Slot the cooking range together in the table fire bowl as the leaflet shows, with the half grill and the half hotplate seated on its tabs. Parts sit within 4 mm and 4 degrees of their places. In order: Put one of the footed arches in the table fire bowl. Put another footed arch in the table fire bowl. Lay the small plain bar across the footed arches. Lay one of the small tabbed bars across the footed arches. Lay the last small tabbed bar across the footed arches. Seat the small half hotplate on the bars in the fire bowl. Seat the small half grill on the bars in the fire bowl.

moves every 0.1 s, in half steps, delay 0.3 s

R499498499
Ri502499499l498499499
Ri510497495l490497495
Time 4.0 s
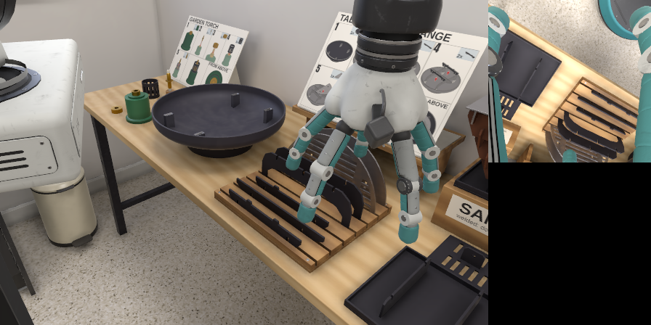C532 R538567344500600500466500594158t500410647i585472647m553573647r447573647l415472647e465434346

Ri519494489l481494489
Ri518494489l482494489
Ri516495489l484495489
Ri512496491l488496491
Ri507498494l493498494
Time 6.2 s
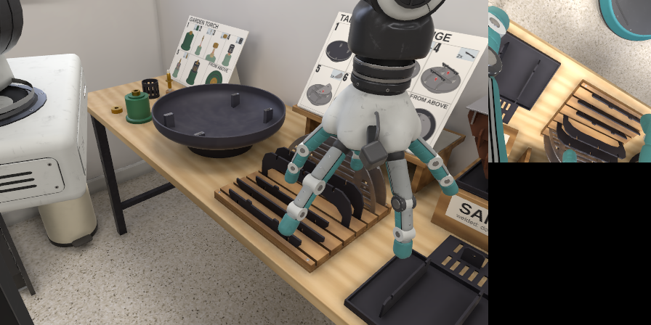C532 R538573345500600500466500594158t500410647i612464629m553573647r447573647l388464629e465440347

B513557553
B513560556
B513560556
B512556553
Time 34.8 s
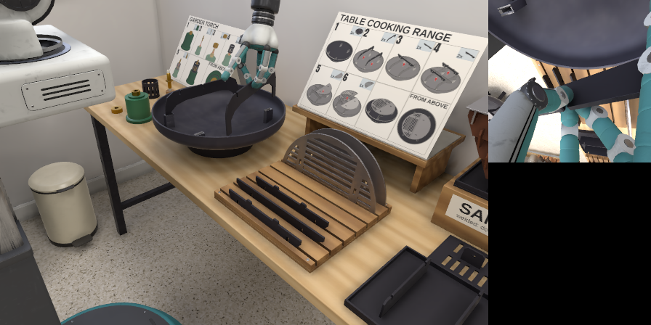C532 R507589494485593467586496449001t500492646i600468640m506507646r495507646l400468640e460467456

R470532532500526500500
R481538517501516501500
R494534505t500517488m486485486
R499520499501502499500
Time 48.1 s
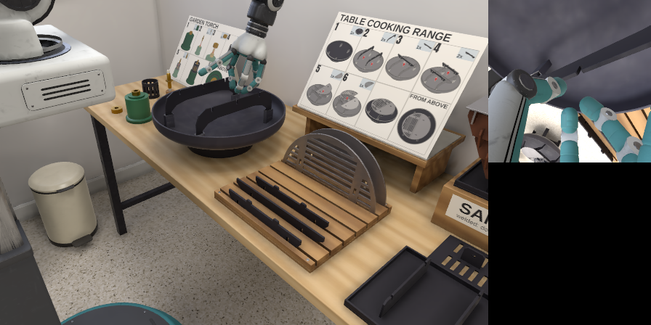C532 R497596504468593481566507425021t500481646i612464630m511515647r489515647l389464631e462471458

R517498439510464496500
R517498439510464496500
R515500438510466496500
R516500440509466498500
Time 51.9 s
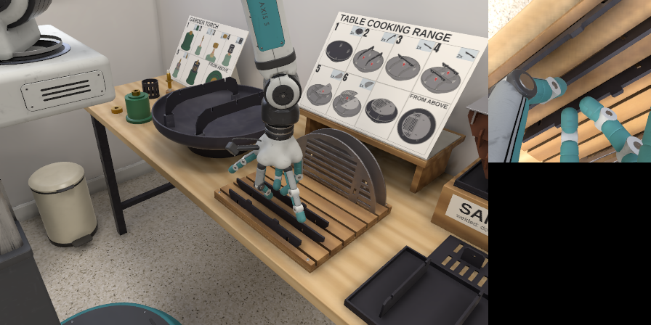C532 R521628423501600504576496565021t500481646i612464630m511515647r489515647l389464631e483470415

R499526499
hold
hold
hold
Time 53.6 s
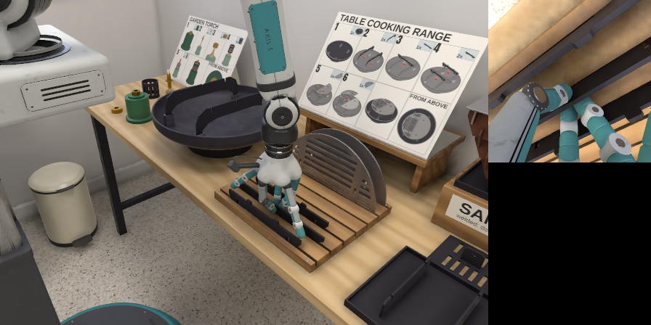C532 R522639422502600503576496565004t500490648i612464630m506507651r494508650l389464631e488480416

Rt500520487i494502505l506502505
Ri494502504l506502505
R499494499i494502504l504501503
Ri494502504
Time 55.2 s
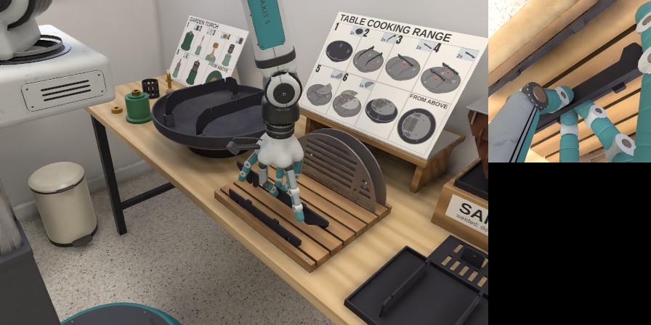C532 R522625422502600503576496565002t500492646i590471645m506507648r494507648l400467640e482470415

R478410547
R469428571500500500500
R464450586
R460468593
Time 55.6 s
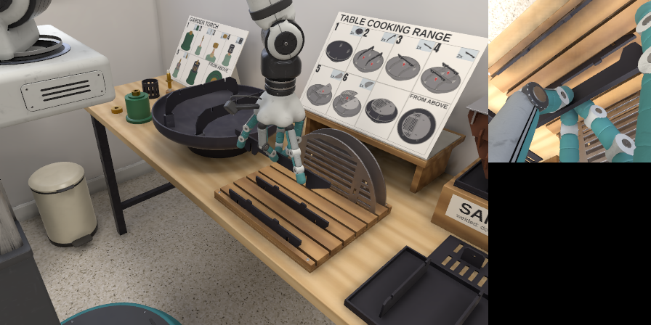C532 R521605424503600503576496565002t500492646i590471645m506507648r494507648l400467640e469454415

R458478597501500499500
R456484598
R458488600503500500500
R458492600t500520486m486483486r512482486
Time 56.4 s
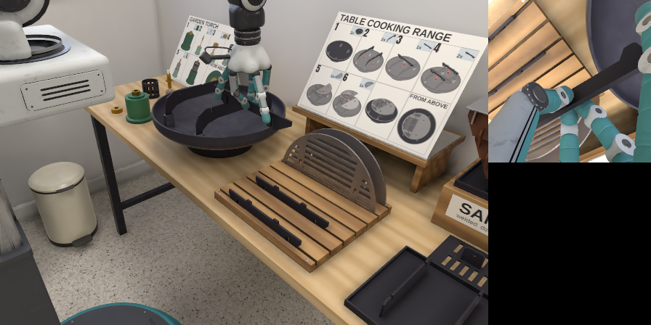C532 R504592467504600503576495565002t500492646i590471645m506507648r494507648l400467640e452446432

R459498598
R458498597
R458498597503500500500
R459496598
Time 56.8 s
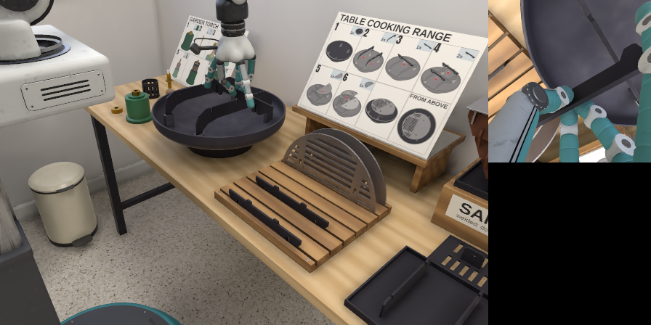C532 R496592486504600503576495565002t500492646i590471645m506508648r494507648l400467640e448448442

R463496590501500499500
R468498578
R476508554503500500500
R486514532
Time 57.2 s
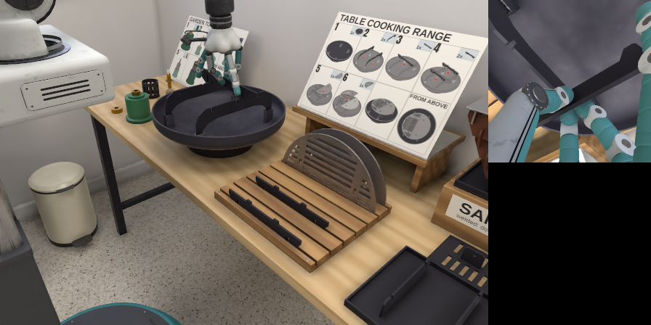C532 R487592511504600504576494564002t500492646i590471645m506508648r494507648l400467640e445452452

R494508511
R499500501
hold
hold
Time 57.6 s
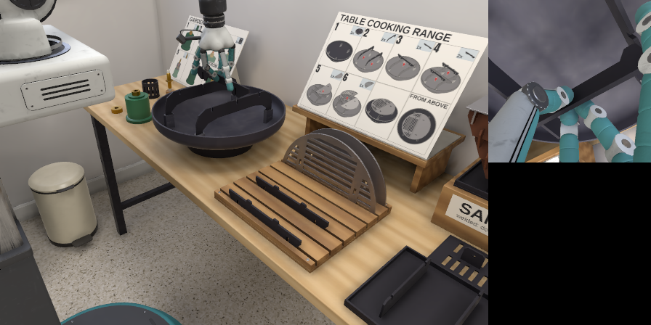C532 R482594521505600504576494564002t500492646i590471645m506508648r494507648l400467640e443457459

hold
hold
R502498496
hold
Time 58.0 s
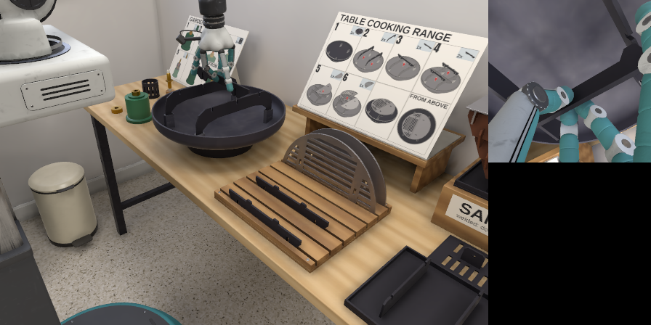C532 R482595522505600505576493564002t500492646i590471645m506508648r494507648l400467640e443457460

hold
hold
R499496496501498499500
R497498497499496499500
R497502497499496499500
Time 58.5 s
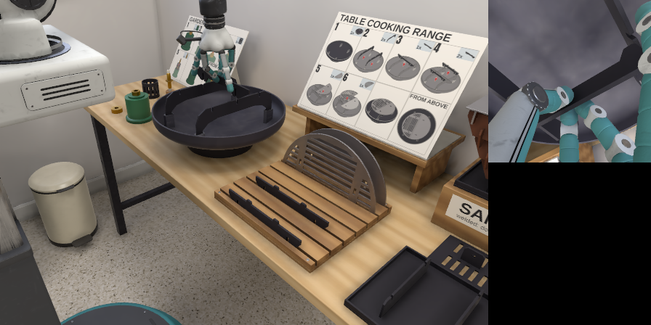C532 R483595522505600505576493564002t500492646i590471645m506508648r494507648l400467640e443458460

R497504497
R499506496
R500506497t500521485m487483486r512483487
R500508497
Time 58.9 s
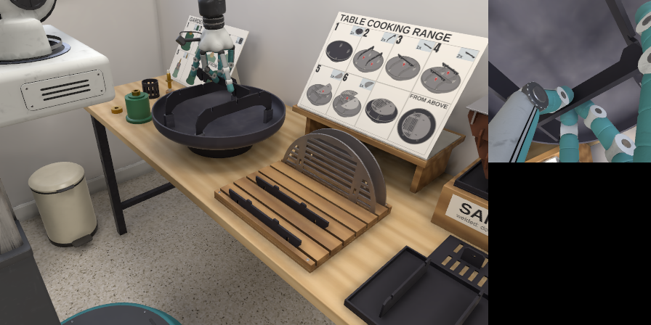C532 R482596522505600505575493566002t500492646i590471645m506508648r494507648l400467640e443458460

R500508497
R499506496
R500506497
R500506497
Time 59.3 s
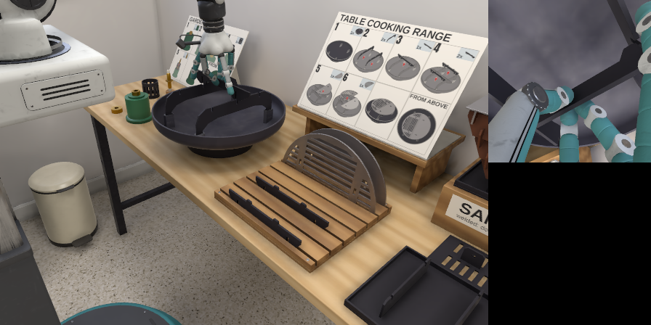C532 R482598522505600505575493566002t500493646i590471645m506508648r494508648l400467640e443459461

R500506497
R499506496
R499506496
R500506497
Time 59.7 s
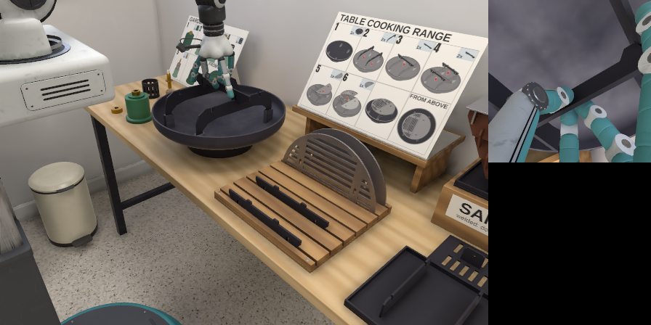C532 R482600522505600505575493566002t500493646i590471645m506508648r494508648l400467640e444460462

R500506497
R500508497
R500508497
R500508497
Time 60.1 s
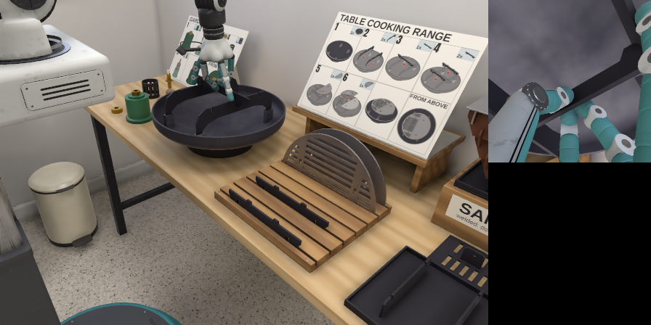C532 R482602522505600505575493566002t500493646i590471645m506508648r494508648l400467640e445461463

R500508497
R500508497
R499508496i497500501
R499508496
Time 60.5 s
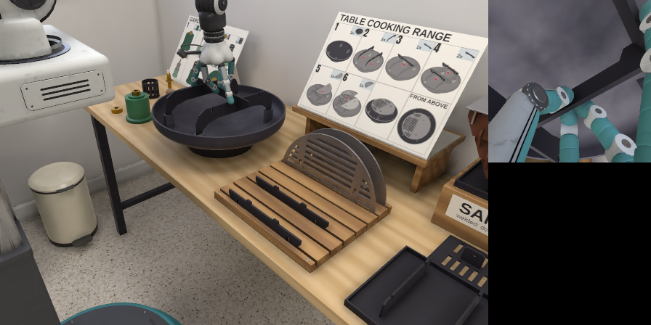C532 R482605522505600505575493566002t500493646i593471644m505508648r494508648l400467640e445463464

R499508496
R500506497i495501503r513483486
hold
hold
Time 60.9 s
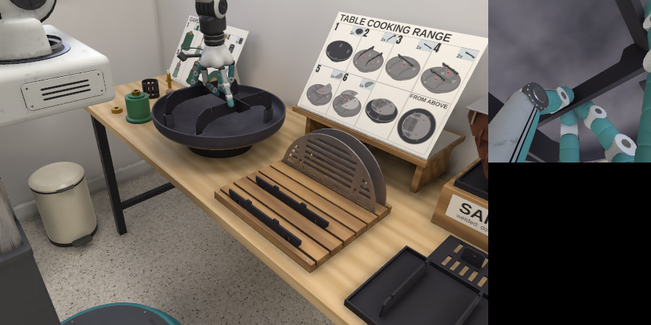C532 R482607522505600505575493566002t500493646i595470642m505508648r494508648l400467640e446464465

R500502497t500511493i498500501m493491494r507491494
R500500497t500499500i500500499m499500500r500499500
Rm500501500r500501500
R499498496i499500500r500501500
Rt500500499m500500499r500500499
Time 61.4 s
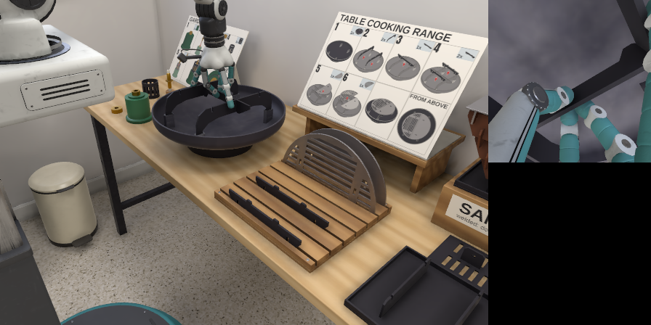C532 R482608522505600505575493566002t500493646i596470642m506508648r494508648l400467640e446465465

Rt500499499m500500499r500500499
R500496497t500495500i499500501m502503499r498503499l499500499
Rt500490500i504498497m504505499r496506499l494498495
Rt500491501i510495493m504505499r496505499
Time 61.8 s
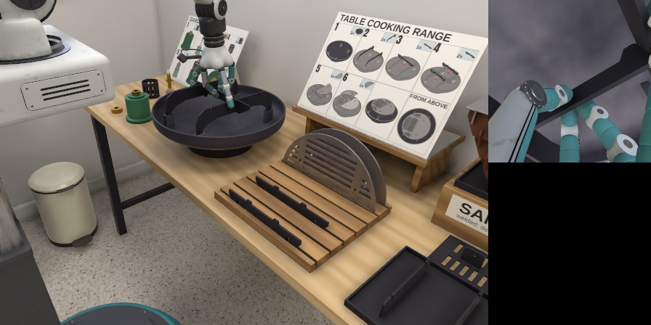C532 R482608522505600505575493566007t500491646i597470641m507510649r493510649l400467640e446465465

Rt500495501i512494492l488496490
R500494497i510496493r499502500
R500470497i508497494
R500442494l494498494
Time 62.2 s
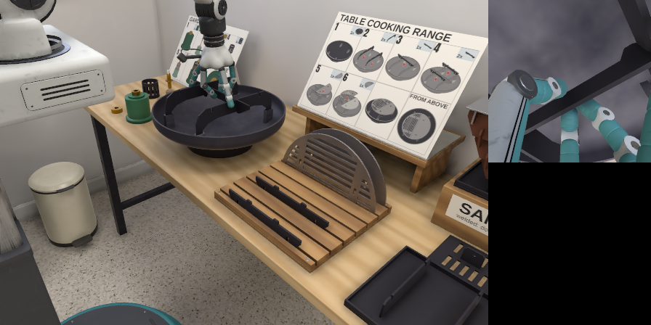C532 R482608522505600505575493566020t500482646i602467637m510514647r489514647l398467639e446464465

R508422482
R519420461i501500499l496499496
R535444434i502500498
R547476412499500501500l496499496
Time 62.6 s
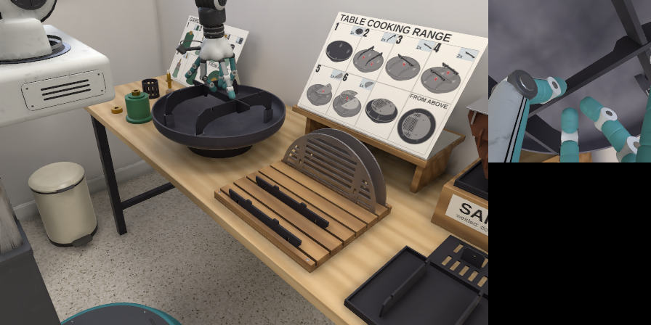C532 R482602522506600505575493566022t500481647i612463630m511515647r489515647l390464632e444461462

R552496402
R553500401i503499497l496499496
R552500399499502501500l496499496
R552498399
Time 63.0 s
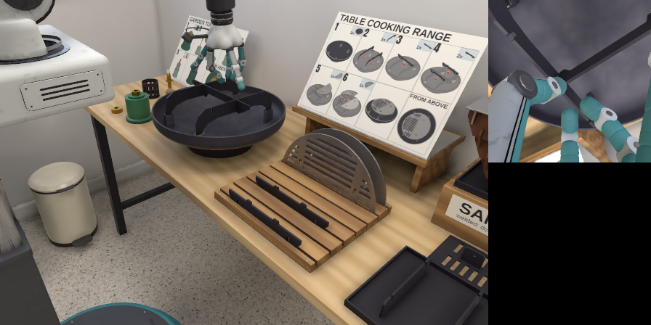C532 R490590506505600505575493566022t500481647i611464631m511516647r489516647l390464632e444452451

R551498401
R551498401
R552502399497500500500
R553508401
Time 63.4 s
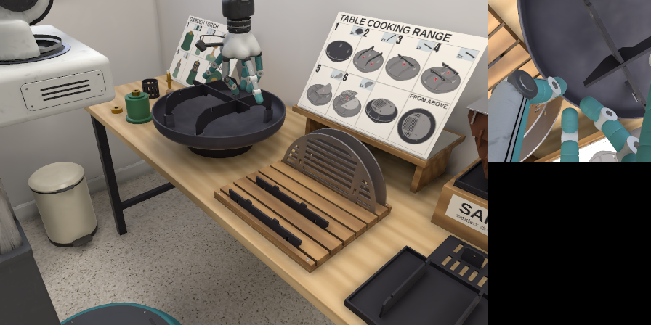C532 R501590485504600504575494566022t500481647i611464631m511516647r489516647l389464631e449449441

R551522404
R549536408499502501500
R544550415
R541562420
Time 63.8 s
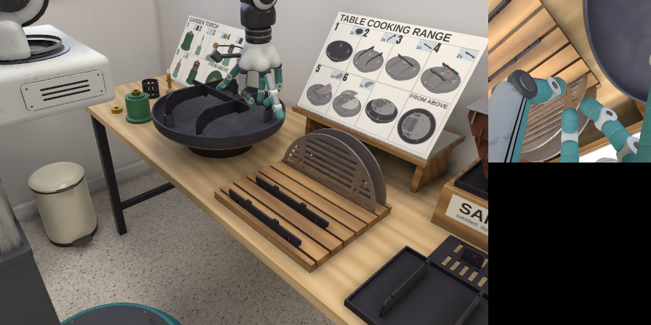C532 R512592464504600504575495566022t500481647i612464631m511516647r489516647l389464631e455448432

R538572428
R533580432
R530580438
R529574442
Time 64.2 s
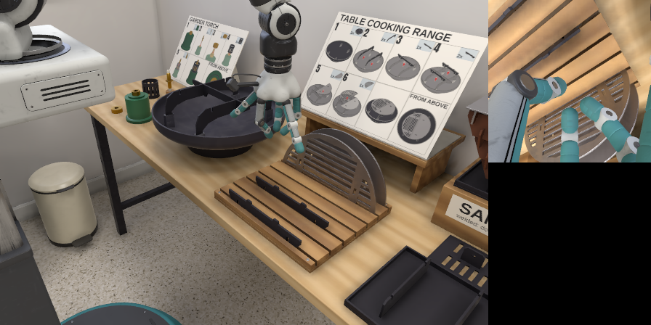C532 R522604446503600503576496565022t500481647i612464630m511516647r489516647l389464631e466454426

R525562453
R517546466
R510524481
hold
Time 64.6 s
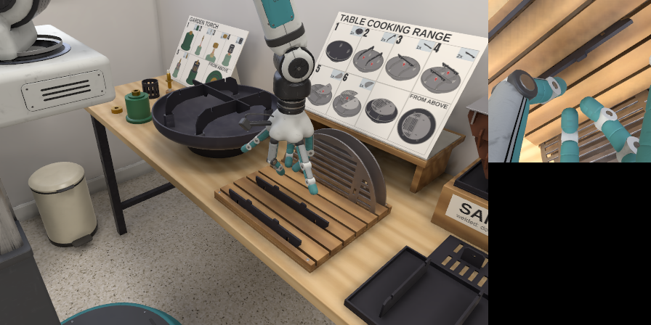C532 R529621433503600503576496565022t500481647i612464630m511516647r489516647l389464631e479467421

hold
hold
R497498500
hold
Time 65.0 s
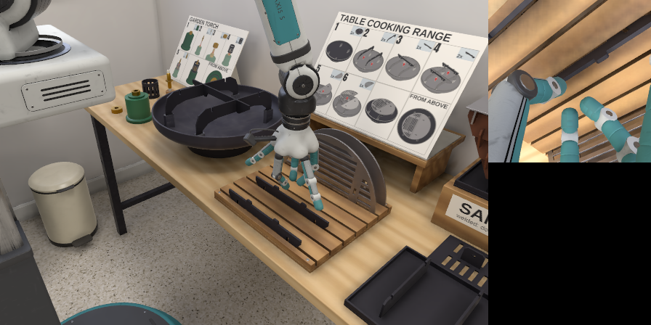C532 R531626429503600503576496565022t500481647i612464630m511516647r489516647l389464631e483472419

R496498501
hold
hold
hold
R497516500
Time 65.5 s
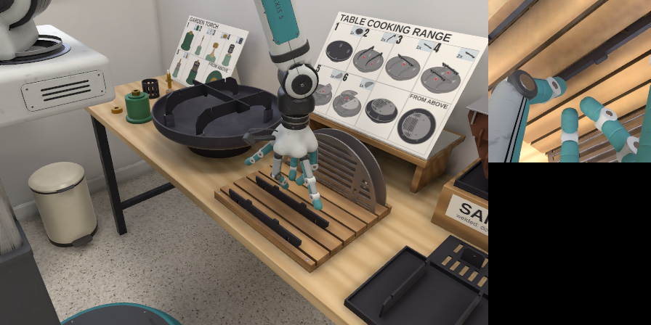C532 R530625429503600503576496565022t500481647i612464630m511516647r489516647l389464631e483472419

R497536500499500501500
R497546500
R497546500
R499540499
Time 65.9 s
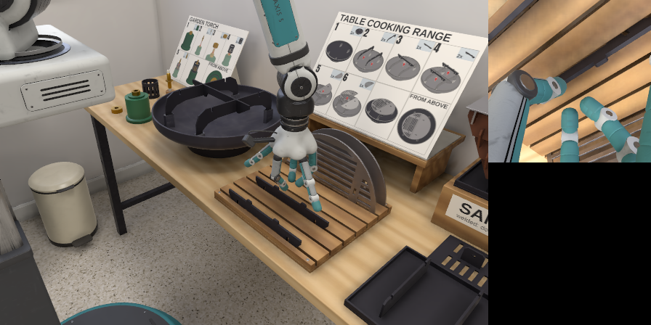C532 R530628430503600503576496565022t500481647i612464630m511515647r489516647l389464631e484473419

R499532499
R500516500
R497504500
hold
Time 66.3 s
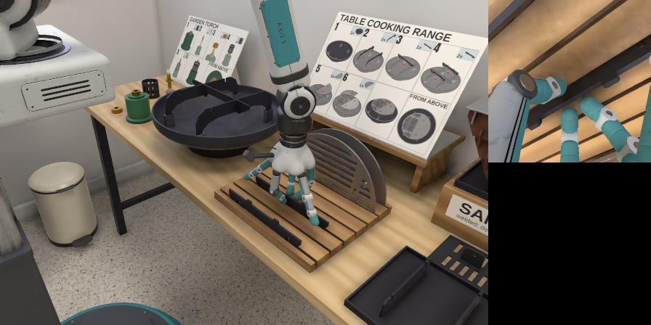C532 R530637430502600502576497565022t500481647i612464630m511516647r489516647l389464631e488481420

hold
Rt500502500i501499499m498498500r502498500l498499498
Rt500505500m497495500r503495500
Rt500505500
Rt500505500i501500499m496495499r504495499
Rt500505500m496495499r504495499
